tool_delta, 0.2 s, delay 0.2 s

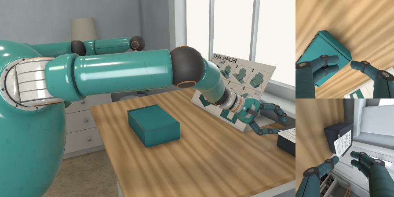R 414 399 749, 87 49 -8, 50 -85 16, 28, tips 0 -23 145, 12 22 146, -12 22 146. L -35 381 1121, 10 99 -4, 46 -1 89, 24, tips 0 21 129, 12 -20 130, -12 -20 130. Base. Camera 524, -2 34 94, 100 7 0

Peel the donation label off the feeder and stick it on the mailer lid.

R506473542478502507472t500522492i500483496m500483495 L500500501500500500501t500500500i500500500m500500500 B500500500
